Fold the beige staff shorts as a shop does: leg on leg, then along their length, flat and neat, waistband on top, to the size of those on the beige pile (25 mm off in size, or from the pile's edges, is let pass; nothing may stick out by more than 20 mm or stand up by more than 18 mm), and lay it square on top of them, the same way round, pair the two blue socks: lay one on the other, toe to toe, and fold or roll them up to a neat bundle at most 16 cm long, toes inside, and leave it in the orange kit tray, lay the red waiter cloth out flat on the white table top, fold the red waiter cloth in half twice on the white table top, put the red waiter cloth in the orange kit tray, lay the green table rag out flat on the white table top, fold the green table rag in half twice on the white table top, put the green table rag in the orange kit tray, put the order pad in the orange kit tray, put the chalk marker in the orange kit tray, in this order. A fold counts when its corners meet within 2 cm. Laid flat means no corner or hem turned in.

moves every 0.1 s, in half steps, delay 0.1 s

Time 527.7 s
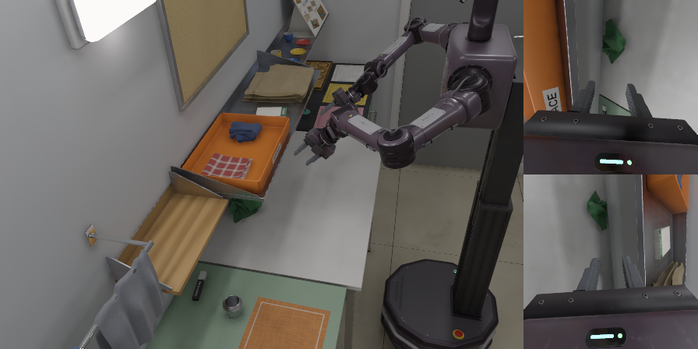C537 R545749672419558490441421518035e652687734 L515754608436573523570568479048e577686517

R550530559503500507500e560488514 L512544522497498501500
R543522548503500507500 L510536518497498501500
R531514533 L509524512
R519510519501500503500 L506514506
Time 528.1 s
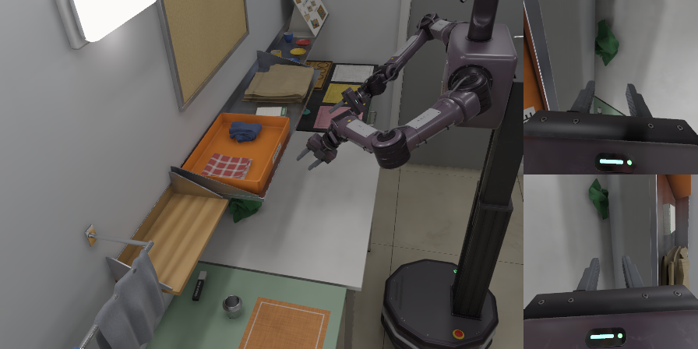C537 R555754684417555490445419517035e666685737 L517763613436574520571567478048e575691523

R510502506 L503508502
hold
hold
hold
R501500498
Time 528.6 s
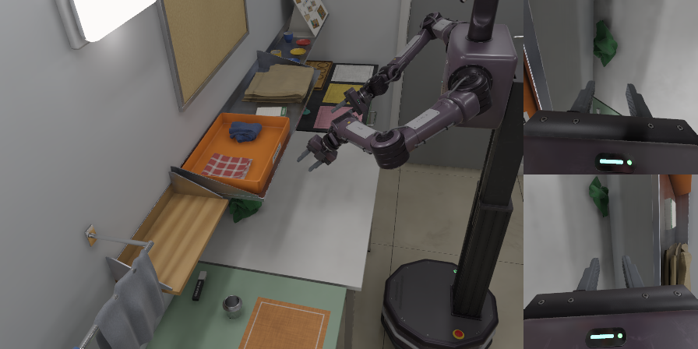C537 R556755686416554490445418517035e670684737 L517764614436574520571567478048e575692524

hold
hold
L499502497
hold
hold
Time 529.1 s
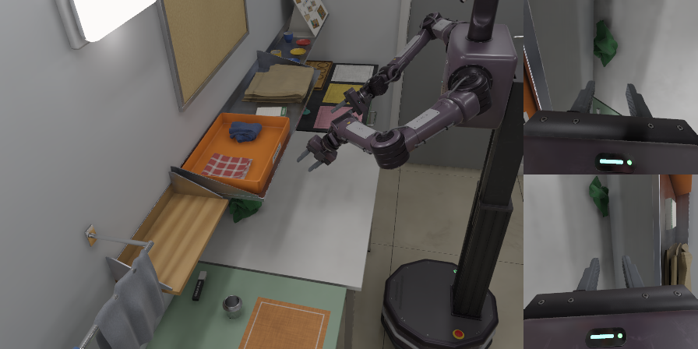C537 R556755686416554490445418517035e669684737 L517765614436574520571567478048e575692524

hold
R504500498 L502500497
R504508498e496510500 L502508497e496508507
R501520498e496522500 L501520498e496522507
R500528500e496534500 L501530498e499534506
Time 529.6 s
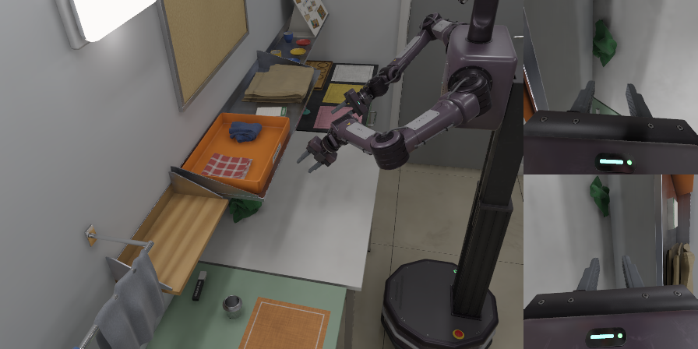C537 R557757686416554490445418517035e669685737 L517767613436574520571567478048e574693524

R501538498e498542499 L501538498e499542506
R501548498e496548500 L501546498e499548506
R501554498e492552497 L501554498e499550506
R502550497e494550499 L502552497e499548506
